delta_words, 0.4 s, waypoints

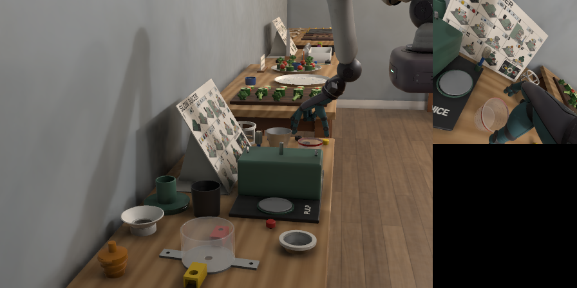R 296 488 1636, 0 100 0, -90 0 43, 93, tips 15 -7 124, 24 101 126, 7 101 125, -10 40 66, -21 39 59. Base. Camera 603, -1 30 95, 100 3 0

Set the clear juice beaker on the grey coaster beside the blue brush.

R right 1 down 43 tipaway 0 close 1t500501500i500499500m500500500r500500500l500500500 B500500500
